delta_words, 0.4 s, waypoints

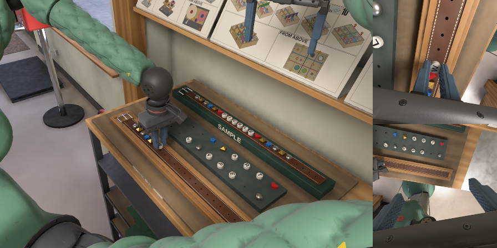R 179 223 572, 0 100 0, 88 0 -47, 110. L -75 619 739, 0 100 0, -78 0 -62, 16. Camera 683, 1 59 80, 100 -1 0

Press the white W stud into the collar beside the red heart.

R right 0 tipaway 0 L down 16 tipaway 0 close 16
